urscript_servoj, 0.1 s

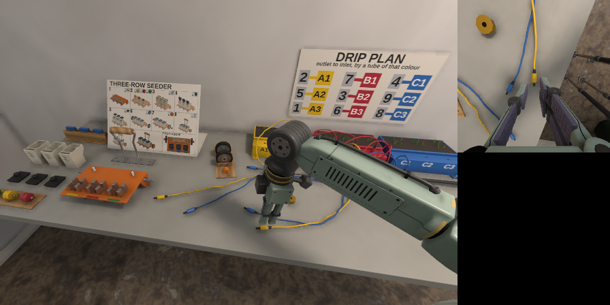R joints 74 97 -77 128 107 -92 -47, 583 -38 76, -1 7 -100, -97 -23 0, 22. Torso joints 606. Base. Head 9 38. Camera 241 14 549, 78 12 -62, 16 -99 0
servoj([1.2893, 1.7004, -1.3467, 2.2413, 1.8625, -1.6142, -0.8224])
rq_move(209)
set_torso([0.606])
set_base([0.000, 0.000, 0.0000])
set_head([0.1585, 0.6645])

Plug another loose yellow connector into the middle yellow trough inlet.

servoj([1.3216, 1.6552, -1.4271, 2.2519, 1.7779, -1.5806, -0.8606])
set_torso([0.608])
set_base([0.000, 0.000, -0.0001])
